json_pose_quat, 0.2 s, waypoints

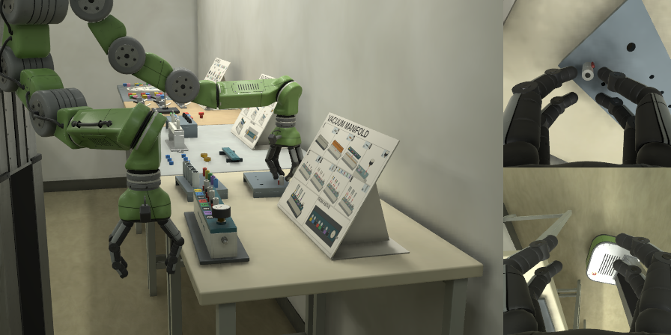R 367 -461 934, 0 0 -100, -96 -27 0, 68, tips 18 -42 146, 18 42 146, -18 42 146, -18 -42 147. L 604 340 908, 0 -1 -100, -88 48 0, 23, tips 18 19 147, 18 -20 147, -18 -19 146, -18 19 146. Base. Camera 634 -1548 1384, -7 97 -23, 100 7 0
{"right": {"position": [0.367, -0.461, 0.934], "rotation": [0.002, 0.797, -0.604, 0.000], "gripper": 0.068, "thumb": [0.018, -0.042, 0.146], "index": [0.018, 0.042, 0.146], "middle": [-0.018, 0.042, 0.146], "ring": [-0.018, -0.042, 0.147]}, "left": {"position": [0.604, 0.340, 0.908], "rotation": [0.002, 0.509, -0.861, 0.002], "gripper": 0.023, "thumb": [0.018, 0.019, 0.147], "index": [0.018, -0.020, 0.147], "middle": [-0.018, -0.019, 0.146], "ring": [-0.018, 0.019, 0.146]}, "base": [0.000, 0.000, 0.000]}

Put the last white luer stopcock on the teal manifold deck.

{"left": {"position": [0.603, 0.340, 0.906], "rotation": [0.001, 0.509, -0.861, 0.002], "thumb": [0.018, 0.020, 0.147], "middle": [-0.018, -0.019, 0.147], "ring": [-0.018, 0.019, 0.147]}}
